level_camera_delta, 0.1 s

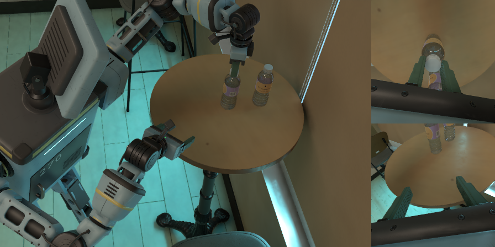R 53 1160 934, 49 44 75, 83 0 -55, 84. L 231 1100 1162, 0 100 1, 12 -1 99, 28. Camera 2379, 5 77 64, 100 -6 0

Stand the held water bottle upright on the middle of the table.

R500500500500500500500 L500501500500500500527
